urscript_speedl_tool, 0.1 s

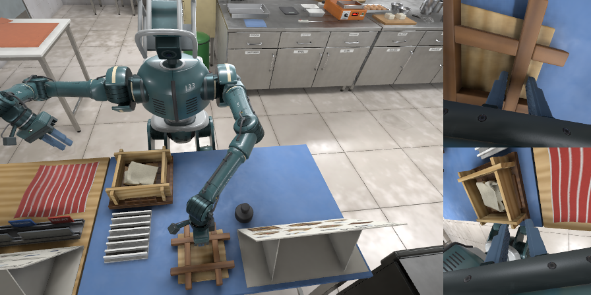R -518 624 588, 52 85 7, -85 52 -10, 26. L -38 831 354, -1 100 1, -13 -1 99, 29. Base. Camera 862, 3 72 69, 100 -4 0

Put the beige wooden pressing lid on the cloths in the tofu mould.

speedl(in_tool([0.000, 0.000, 0.000, 0.00, 0.00, 0.00]), a=5) # right
rq_move(195) # right
speedl(in_tool([0.000, 0.000, 0.000, 0.00, 0.00, 0.00]), a=5) # left
rq_move(255) # left
set_base([0.000, 0.000, 0.00])
